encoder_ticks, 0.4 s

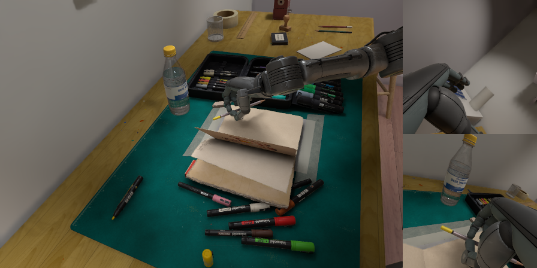R joints -4 41 106 -4 -84 90, 493 -648 57, 24 -11 -96, 20 -97 16, 0, tips 21 44 127, 23 63 130, 8 53 78, -12 50 69, -26 49 63. L joints -1 28 106 57 -7 53, 647 353 252, 68 -73 0, -72 -67 -20, 114, tips 18 13 147, 25 -124 148, 5 -124 149, -15 -125 145, -33 -123 122. Torso joints 818. Camera 673 -24 589, -9 -72 -68, -97 21 -9
2002,2519,3254,2002,1092,3070,0,21,44,127,23,63,130,8,53,78,-12,50,69,-26,49,63,2038,2362,3253,2698,1968,2648,114,18,13,147,25,-124,148,5,-124,149,-15,-125,145,-33,-123,122,818

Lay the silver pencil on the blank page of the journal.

1959,2464,3304,2002,1035,3113,0,22,50,126,24,57,127,8,53,76,-12,51,67,-26,50,61,2039,2361,3252,2698,1967,2647,114,18,13,147,25,-124,148,5,-124,149,-15,-125,145,-33,-123,122,818
